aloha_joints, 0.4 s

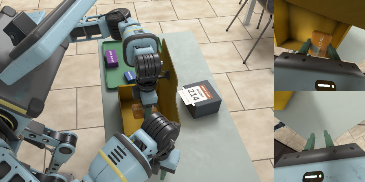R joints 138 43 -85 86 98 -103 -28, 583 -265 131, 1 0 -100, 96 -29 1, 30. L joints 139 6 -86 77 102 -98 90, 534 -21 121, -2 0 -100, 30 -95 0, 56. Torso joints 248. Base. Camera 565 -680 916, -6 68 -73, 100 9 0
[2.429, 0.110, -1.495, 1.348, 1.779, -1.717, 1.566, 0.51, 2.417, 0.743, -1.479, 1.504, 1.708, -1.803, -0.493, 0.28, 0.248, 0.000, 0.000, 0.000]

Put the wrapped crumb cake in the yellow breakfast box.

[2.425, 0.045, -1.490, 1.271, 1.759, -1.720, 1.480, 0.48, 2.416, 0.744, -1.479, 1.504, 1.708, -1.802, -0.495, 0.28, 0.248, 0.000, 0.000, 0.000]
